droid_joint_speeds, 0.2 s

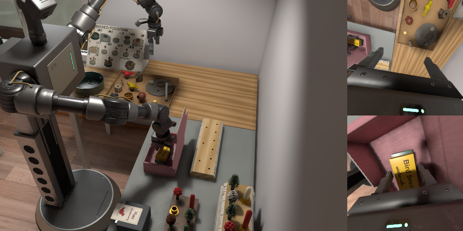R joints 82 -9 -124 52 -51 14 -101, 590 15 48, 3 14 -99, 98 -18 0, 68. L joints -29 132 35 116 -72 31 144, 434 415 406, 0 0 -100, 0 100 0, 110. Torso joints 820. Base. Camera 845 -1036 1229, -15 74 -66, 98 22 2

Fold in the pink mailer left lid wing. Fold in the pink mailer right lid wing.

[0.15, 0.07, 0.09, 0.21, -0.09, -0.03, 0.08, 0.38, 0.00, 0.00, 0.00, 0.00, 0.00, 0.00, 0.00, 0.00, 0.000, 0.000, 0.000, 0.00]
